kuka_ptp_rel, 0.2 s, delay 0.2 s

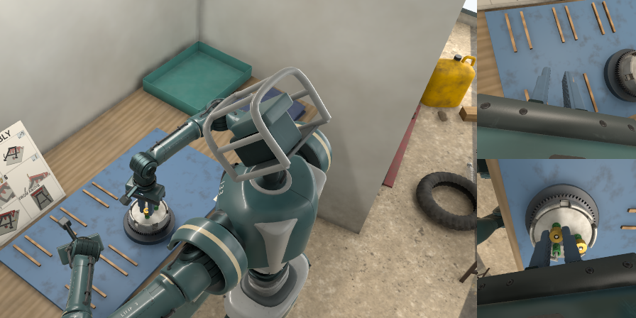R joints 78 10 -93 92 78 -86 159, 409 27 966, 0 -1 -100, 97 25 0, 19. L joints 52 77 -72 124 52 -41 -148, 457 263 997, 59 -30 -75, -44 -90 1, 21. Torso joints 492. Base. Camera -285 737 2233, 34 -61 -72, -82 -56 9

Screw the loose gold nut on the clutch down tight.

R: PTP_REL {A1 0.09, A2 0.03, A3 -0.13, A4 0.14, A5 -0.07, A6 0.11, A7 -1.63}
R: GRIP(28.7)
